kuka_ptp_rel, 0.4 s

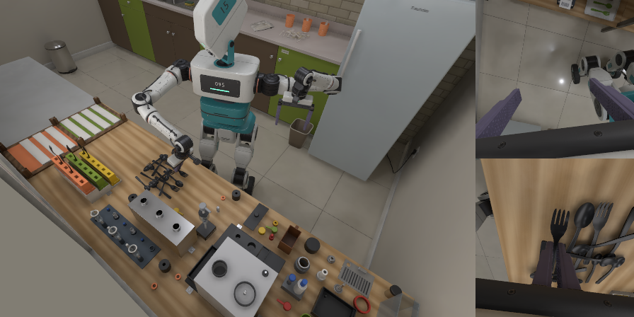R joints 86 17 -98 82 86 -101 -2, 458 -144 51, -14 -34 -93, 92 -39 0, 8. L joints 87 105 -47 139 122 -114 41, 200 380 263, 0 0 -100, 0 -100 0, 128. Torso joints 327. Base. Camera 1148 314 1016, -65 -13 -75, -24 97 4

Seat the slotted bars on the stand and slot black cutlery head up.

R: PTP_REL {A1 3.51, A2 22.31, A3 5.69, A4 9.57, A5 2.80, A6 8.37, A7 2.32}
R: GRIP(0.1)
L: PTP_REL {A1 0.03, A2 0.03, A3 0.04, A4 -0.20, A5 0.03, A6 -0.13, A7 -0.17}
SET_torso({t1 -1.1})
